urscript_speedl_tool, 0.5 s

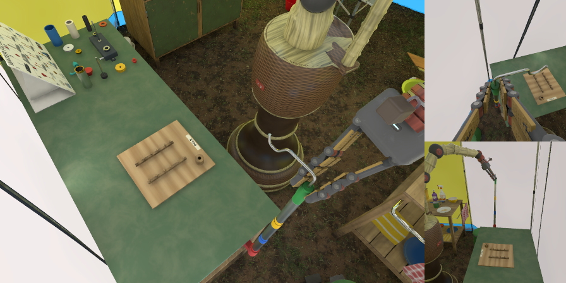R 170 416 166, -58 77 -26, -41 0 91, 19. Base. Camera 1000, 1 86 51, 100 -2 0

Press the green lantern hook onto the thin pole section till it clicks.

speedl(in_tool([0.000, 0.001, -0.001, 0.00, 0.00, 0.00]), a=5)
rq_move(190)
set_base([0.000, 0.000, 0.000])
